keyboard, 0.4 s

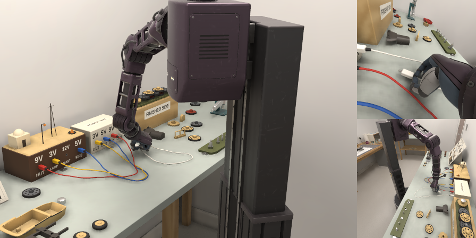R -143 652 1543, -20 92 33, 86 0 51, 0, tips 15 30 90, 16 43 91, 6 37 56, -8 34 51, -18 33 46. Base. Camera 664, 0 32 95, 100 -2 0

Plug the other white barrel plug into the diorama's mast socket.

> a40 r56 s45 k1 q6 j2 thumb 0 0 2 index 0 0 1 middle 0 1 -3 ring 0 1 -2 little 0 1 -2
